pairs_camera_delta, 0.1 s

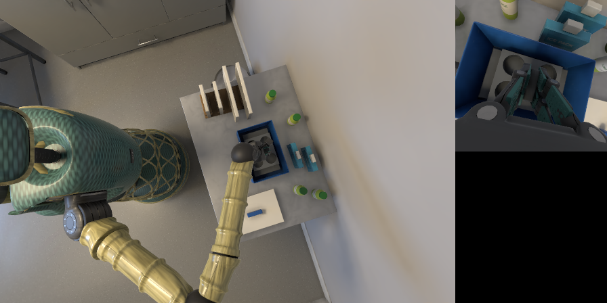R 158 -4 1040, 44 -6 89, 30 95 -8, 13. Base. Camera 1154, -1 -8 -100

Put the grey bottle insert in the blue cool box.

position x=+0 y=+2 z=+19 rotation rx=+0.0 ry=+0.1 rz=-0.1 grip=-13 | base forward=+0 left=+0 turn_left=+0.0
